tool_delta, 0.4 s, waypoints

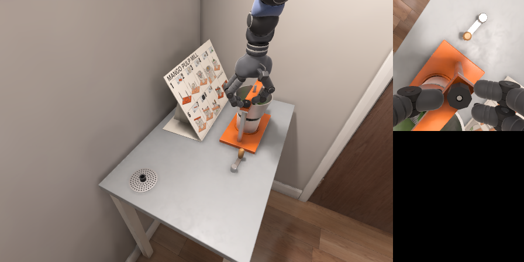R 170 415 592, 0 100 0, -99 0 -12, 32, tips 0 -28 158, 15 26 160, -15 27 160. Base. Camera 618, -1 68 74, 100 1 0

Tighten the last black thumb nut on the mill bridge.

R498501499500500408500t500499500i500499500m500500500 B500500500
